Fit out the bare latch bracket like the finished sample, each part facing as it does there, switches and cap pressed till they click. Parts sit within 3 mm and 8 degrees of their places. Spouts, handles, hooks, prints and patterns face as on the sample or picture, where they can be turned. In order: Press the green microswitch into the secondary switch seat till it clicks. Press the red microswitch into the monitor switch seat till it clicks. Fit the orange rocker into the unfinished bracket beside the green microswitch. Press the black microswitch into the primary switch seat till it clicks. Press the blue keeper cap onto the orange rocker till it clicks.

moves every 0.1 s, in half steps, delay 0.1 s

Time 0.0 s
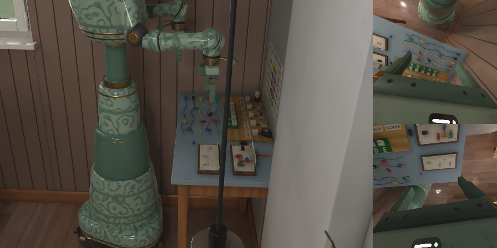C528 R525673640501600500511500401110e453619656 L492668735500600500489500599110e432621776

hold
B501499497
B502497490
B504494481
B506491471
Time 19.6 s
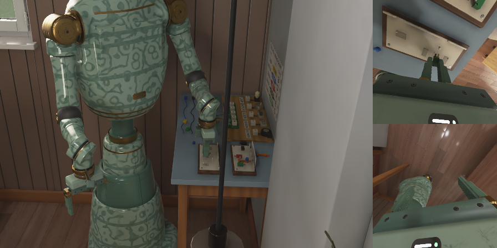C528 R421731538500600499422500437110e395683606 L523733624500600500508500400015e512680694

L502504478498518500500
L501508488498510500500
L500506496500504500500
hold
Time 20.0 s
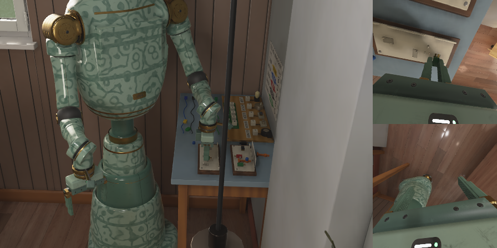C528 R421731538500600499422500437110e395683606 L523734620500600500496500400015e514679691

hold
hold
L500506500
L498512496
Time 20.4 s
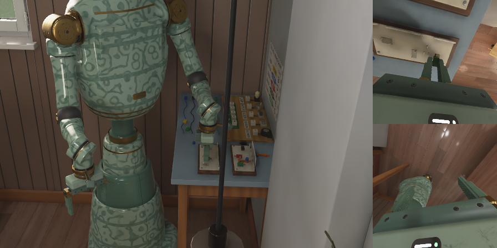C528 R421731538500600499422500437110e395683606 L523734619500600500496500400015e514679691

L497514494
L497512494
L496510496
L494506497
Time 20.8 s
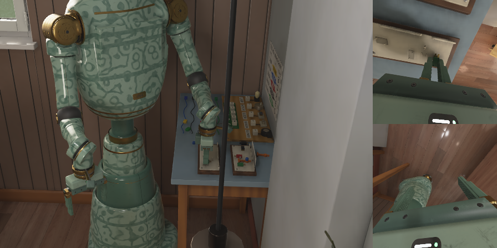C528 R421731538500600499422500437110e395683606 L522737618500600500496500400015e513679690

L496502502
L498500504
L502500504
L504500502
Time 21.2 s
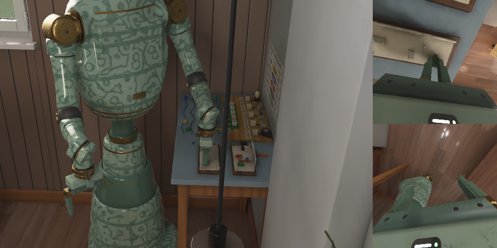C528 R421731538500600499422500437110e395683606 L522737618500600500496500400015e513679690

L504500498
hold
L500504498
L500508500
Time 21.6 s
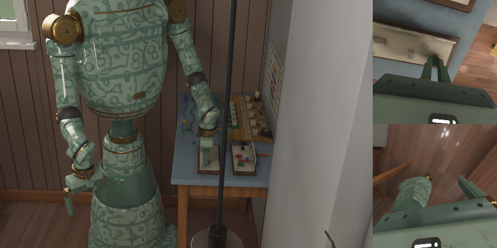C528 R421731538500600499422500437110e395683606 L522738618499600500496500400015e513679690

hold
hold
hold
L500508502
L500518502
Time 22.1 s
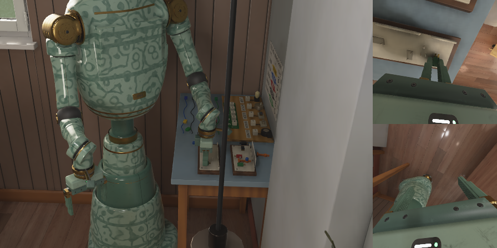C528 R421731538500600499422500437110e395683606 L522738618500600500496500400015e513679690

L500526502
L500532502
L500532500
L500532502500498500500
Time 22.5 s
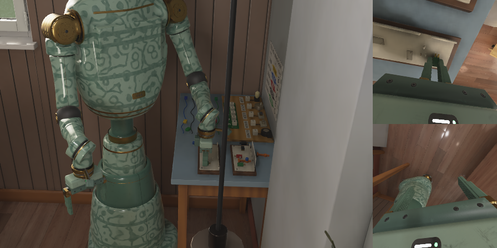C528 R421731539500600499422500437110e395683606 L522739618500600500496500400015e513679689

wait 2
L500520500
L500508500
L500502500
L500496500
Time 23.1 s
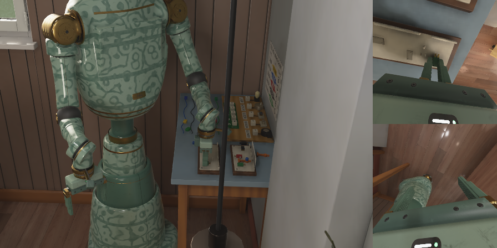C528 R421731538500600499422500437110e395683606 L522739618500600501497501400015e513679690

hold
hold
L500496500500500500510
L500496500500500500508
hold
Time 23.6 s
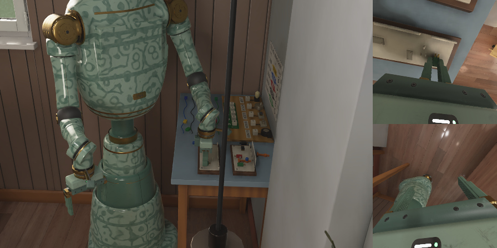C528 R421731538500600499422500437110e395683606 L522739618500600501496501400024e513679690

hold
L500498502
L500486500
L500472502
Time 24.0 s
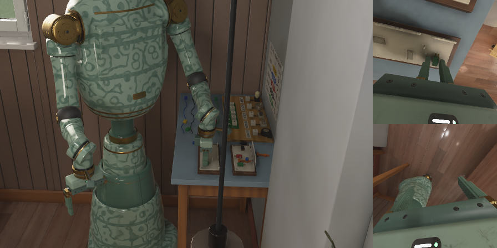C528 R421731538500600499422500437110e395683606 L522737618500600500497500400023e513679690

L499458512500498500500
L499454530500494500500
L500468560500490500500
L501490591500486500503e490504585
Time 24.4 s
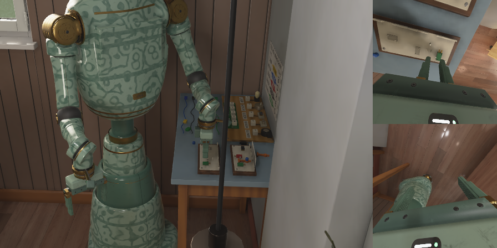C528 R421731538500600499422500437110e395683606 L522729624500600500501500400023e513680696

L502502607500482500500
L501506611500480500500
L499506610502482500500
L499508608502482502500e490474604
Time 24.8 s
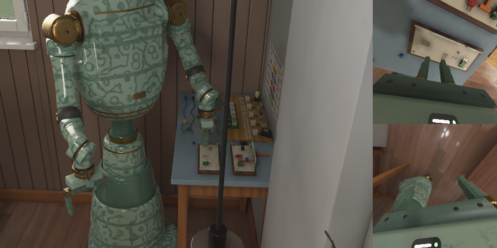C528 R421731538500600499422500437110e395683606 L522730647501600499513499401026e512677718

L500508606502482502500
L500506606502482500500
L500506606502482500500
L501506609500482500503e484440597
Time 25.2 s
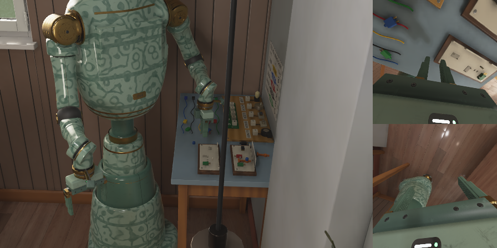C528 R421731538500600499422500437110e395683606 L522731669500600500526500404026e510669740

L501506609500482500500e479434592
L500506606500482500500e478430582
L500506606502482500500e477426574
L501506609502482500500e473424568
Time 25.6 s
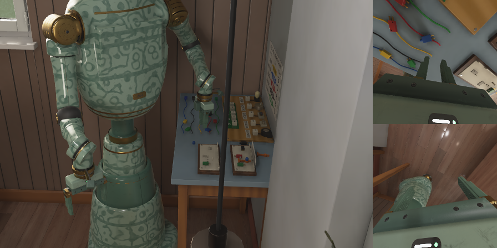C528 R421731538500600499422500437110e395683606 L522732694500600500540500409029e505654758

L501506609502482500500e468426559
L500506604502482500503
L499504592500484498500
L499504574500488498500
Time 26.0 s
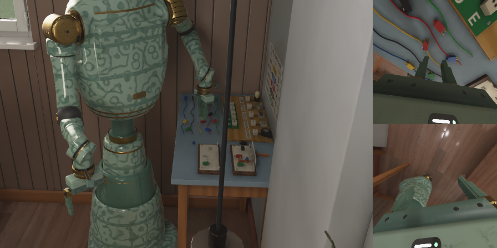C528 R421731538500600499422500437110e395683606 L522733714500600499551499414032e498639769

L500502544
L500500516502498500500
L500500502
hold
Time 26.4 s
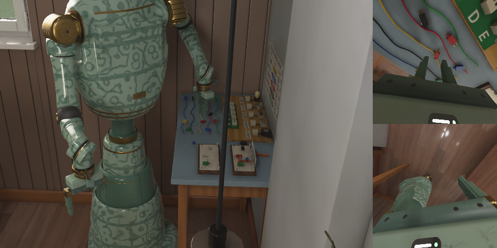C528 R421731538500600499422500437110e395683606 L522733718500600500553500415032e497635770

hold
hold
L500518496500502500500
L503536492500506500500
L503544494500506500500
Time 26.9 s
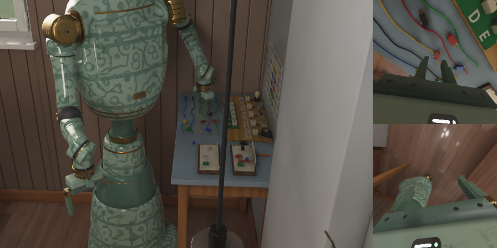C528 R421731538500600499422500437110e395683606 L522736718500600500552500414032e497638769

L502540496e495532485
L500532498
L498524500
hold
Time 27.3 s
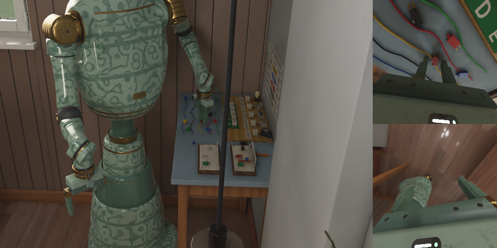C528 R421731538500600499422500437110e395683606 L523744717500600500550500413031e497643767

hold
hold
hold
L500504502
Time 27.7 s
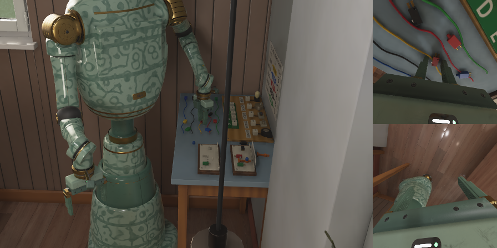C528 R421731538500600499422500437110e395683606 L523744717500600500550500413031e497643767

L500498502500500500492
hold
hold
hold
L500498500500500500477
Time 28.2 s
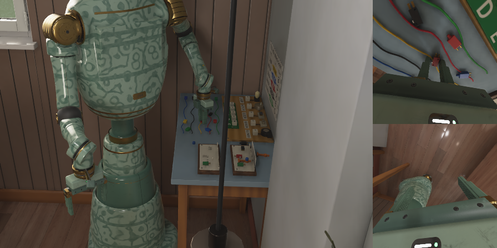C528 R421731538500600499422500437110e395683606 L523743717500600500550500413023e497643767

hold
hold
hold
L500496500
L501474494500496500500
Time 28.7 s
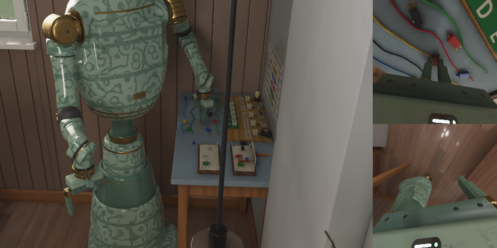C528 R421731538500600499422500437110e395683606 L523743717500600500550500413015e497643767

L499454488500490500500
L499458474500478502500
L500478462500466502500
L500492456500460500500e474544479
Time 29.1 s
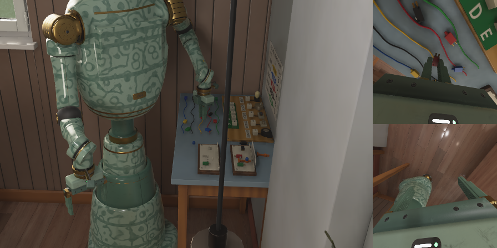C528 R421731538500600499422500437110e395683606 L523736713500600500559500420015e496642767

L498496456500460500500
L498496456500460500500
L498496456500460500500
L498496456500460500500
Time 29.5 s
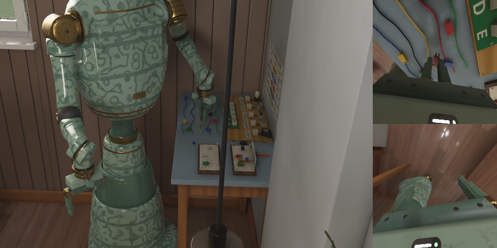C528 R421731538500600499422500437110e395683606 L523735704500600500580500440015e491652762

L498496456500462500500
L498496456500462500500e476546461
L500496456500460500500
L500496456500460500500
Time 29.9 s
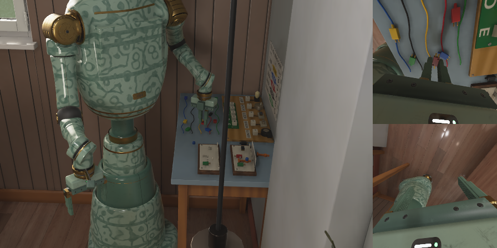C528 R421731538500600499422500437110e395683606 L522734695500600500594500465015e486662754

L500496456500460500500
L498496456500460500500
L498496456500462500500
L498496456500462500500
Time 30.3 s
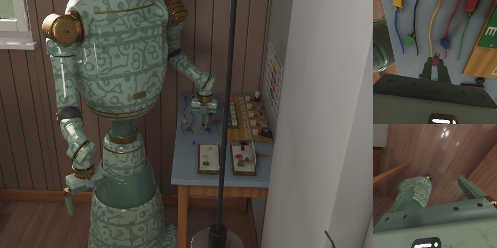C528 R421731538500600499422500437110e395683606 L522734686500600500600500494015e483670744

L500496456500460500500
L500496456500460500500e472534439
L500496456500460500500
L498496456500460500500
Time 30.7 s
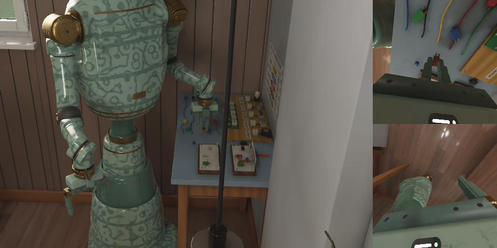C528 R421731538500600499422500437110e395683606 L522733675500600500597500526015e477677732

L498496456500462498500
L500496458500462498500
L500496456500460500500
L500498456500460500500
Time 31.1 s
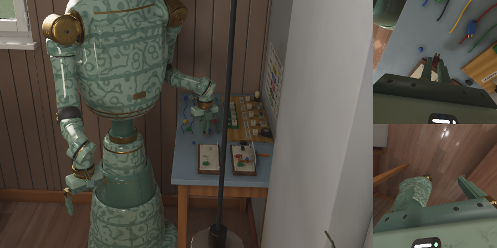C528 R421731538500600499422500437110e395683606 L522732667500600500587500549015e473681719

L498500456500462500500
L498498456500462500500e498508456
L498498458500460500500e515506471
L500498458500460500500e524506480
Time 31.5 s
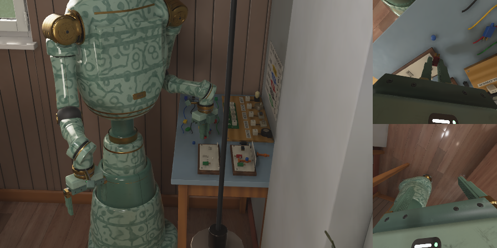C528 R421731538500600499422500437110e395683606 L522732657500600500567500574015e472683709

L498500458498460500500e526506480
L498500456498460500500e521506474
L498500456500460500500e517506470
L498498456500462500500e519504470
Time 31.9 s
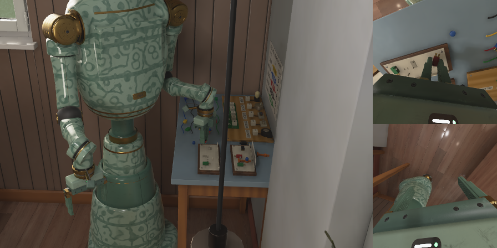C528 R421731538500600499422500437110e395683606 L522732649500600500546500589015e476684703

L500498456500462500500e523504474
L500498458498462500500e523502474
L500500460498462500500e519502474
L498500464498466500500e516500475
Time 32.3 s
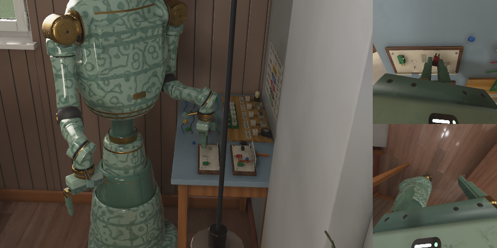C528 R421731538500600499422500437110e395683606 L522732638500600500516500599015e481684698

L499504472500474500500e508500477
L500508482500482500500e506500484
L499514490500490500500
L500510496
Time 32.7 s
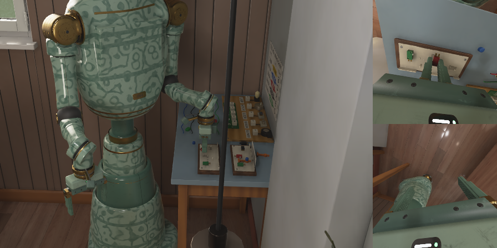C528 R421731538500600499422500437110e395683606 L522734634500600500502500600015e482684694

hold
hold
hold
L502504500500498502500
L506510499
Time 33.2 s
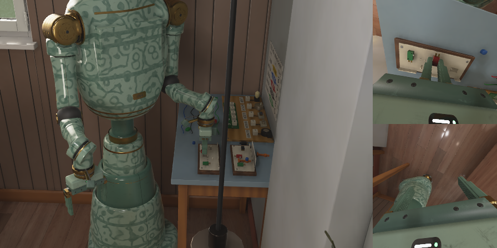C528 R421731538500600499422500437110e395683606 L522735634500600500501500600015e483684694

L510512497
L510510499
L508508501
L506504503
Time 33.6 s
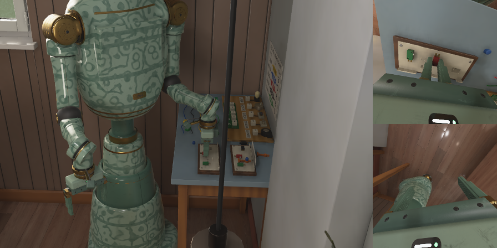C528 R421731538500600499422500437110e395683606 L524737633499600500500500600015e485684694

L502502500
L500500498
L498500498
L496500498
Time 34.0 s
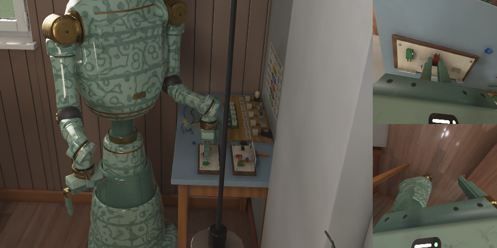C528 R421731538500600499422500437110e395683606 L524738633500600500500500600015e485684694

L496500502
L498502504
L500506502
L500508500
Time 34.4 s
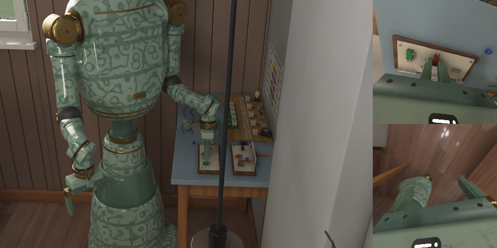C528 R421731538500600499422500437110e395683606 L524738633500600500500500600015e485685694

hold
hold
L500510500
L500518500
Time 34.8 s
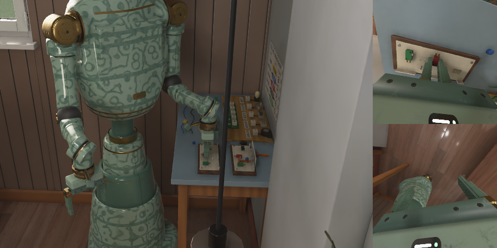C528 R421731538500600499422500437110e395683606 L524739633500600500500500600015e485684694

L500526500
L500532502
L500534502
hold
hold
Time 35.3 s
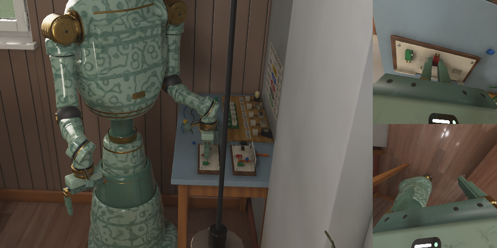C528 R421731539500600499422500437110e395683606 L524739633500600500501500600015e486684694

L500520500
L500508500
L500502500
L500496500
hold
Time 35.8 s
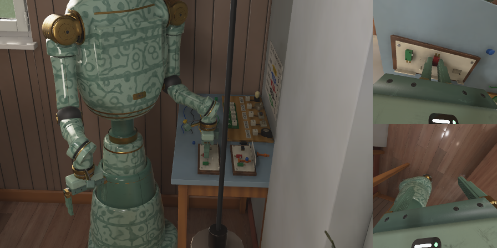C528 R421731538500600499422500437110e395683606 L524739633500600500500500600015e485685694

hold
L500496500498500500510
L500496500498500500508
hold
hold
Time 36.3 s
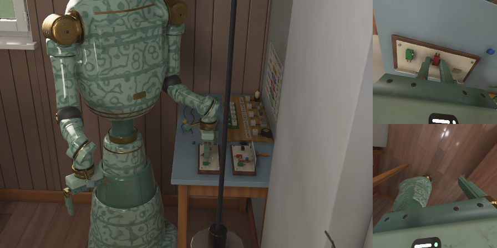C528 R421731538500600499422500437110e395683606 L524738633500600499501501600023e485685695

L498498500
L498486502
L502472502
L514456503e495498485
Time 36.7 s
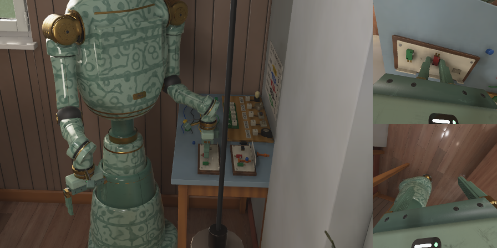C528 R421731538500600499422500437110e395683606 L524736633500600499500501600023e483684694

L530446505502502498503e514498483
L563454508502504498500e540498486
L593470513500508496500
L609480517500508498500
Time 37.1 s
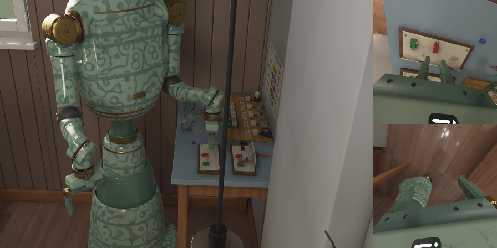C528 R421731538500600499422500437110e395683606 L533727635501600500502500600026e490684691

L611482517500508496500
L611482517500508496500
L611484517498508496503
L611488517498508496500e588476507
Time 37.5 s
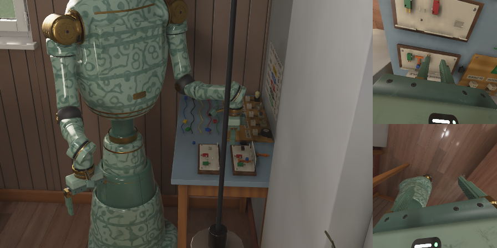C528 R421731538500600499422500437110e395683606 L556723638503600500509500600026e506681689

L611494517500510496500
L607512517500508496500
L599530516498508496500
L573550513498506496500
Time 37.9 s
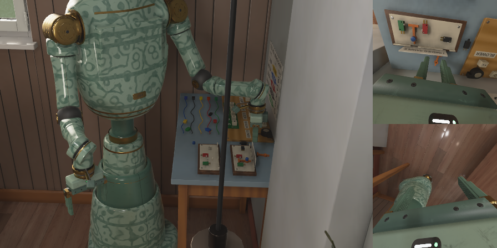C528 R421731538500600499422500437110e395683606 L579724642505600500515500599029e524674690

L545558508498504496500
L518542504
L504518500
hold
